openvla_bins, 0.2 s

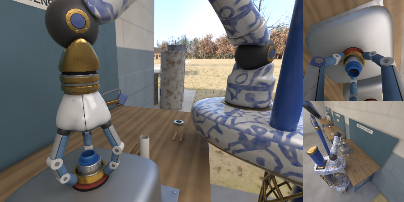R -118 126 308, 0 97 26, 40 24 -88, 53, tips 0 -33 146, 29 17 146, -31 19 146. Base. Camera 349, 0 -96 -27

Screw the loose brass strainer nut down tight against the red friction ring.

128 128 128 128 210 151 68 128 128 128 128 128 128 128 128 128 128 128 128
